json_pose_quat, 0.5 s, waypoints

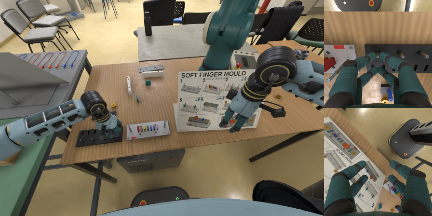R 328 -284 210, 0 0 -100, -72 69 0, 48, tips 19 -32 131, 19 32 131, -19 32 131, -19 -32 131. L 430 185 41, 0 0 -100, 0 100 0, 4, tips 19 10 131, 19 -11 131, -19 -7 131, -19 7 131. Base. Camera 127 -10 592, 60 -8 -79, -13 -99 0
{"right": {"position": [0.328, -0.284, 0.210], "rotation": [0.001, 0.392, -0.920, -0.002], "gripper": 0.048, "thumb": [0.019, -0.032, 0.131], "index": [0.019, 0.032, 0.131], "middle": [-0.019, 0.032, 0.131], "ring": [-0.019, -0.032, 0.131]}, "left": {"position": [0.430, 0.185, 0.041], "rotation": [0.001, 0.000, 1.000, -0.002], "gripper": 0.004, "thumb": [0.019, 0.010, 0.131], "index": [0.019, -0.011, 0.131], "middle": [-0.019, -0.007, 0.131], "ring": [-0.019, 0.007, 0.131]}, "base": [0.000, 0.000, 0.000]}

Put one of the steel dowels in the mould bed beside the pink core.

{"left": {"position": [0.431, 0.186, 0.060], "gripper": 0.000, "thumb": [0.019, 0.003, 0.128], "index": [0.019, -0.001, 0.127], "middle": [-0.019, 0.000, 0.127], "ring": [-0.019, 0.000, 0.127]}}
